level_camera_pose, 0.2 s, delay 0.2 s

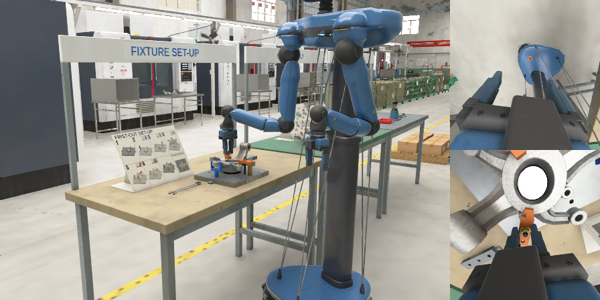R 14 462 2212, 0 100 0, -84 0 -54, 26. L 391 419 1695, 0 100 0, -44 0 90, 94. Base. Camera 1432, 0 20 98, 100 1 0
R503616803500600500416500446026 L598605674500600500456500590094 B500500500

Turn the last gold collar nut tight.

R503616803500600500416500446000
